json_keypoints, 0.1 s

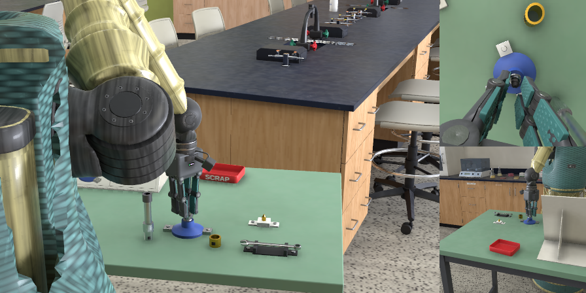R 615 -283 924, 0 0 -100, -66 75 0, 19. Camera -848 -328 1575, 95 -3 -32, -3 -100 0
{"arm": {"points": [614.2, -282.7, 1043.9, 627.5, -297.4, 924.0, 601.8, -267.9, 923.9]}}

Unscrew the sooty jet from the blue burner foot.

{"arm": {"points": [616.9, -286.1, 1043.7, 622.8, -297.4, 923.6, 611.3, -272.8, 923.8]}}
